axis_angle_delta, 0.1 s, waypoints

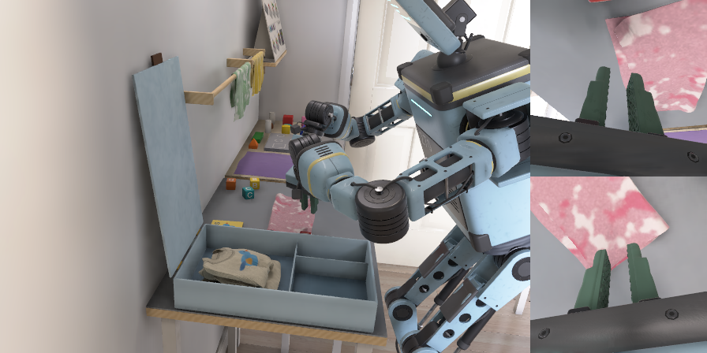R 449 -182 88, 27 31 -91, 81 -59 3, 19. L 436 41 82, -14 -36 -92, 83 -55 9, 19. Base. Camera 573 1206 648, -1 -92 -38, -100 0 4

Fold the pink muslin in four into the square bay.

right position: 0.6 -0.1 0.3; rotation: -0.36 0.55 -0.76 4.8
left position: -0.1 -0.3 0.3; rotation: 0.68 0.02 -0.74 3.6
base: 0.0 -0.1 0.0
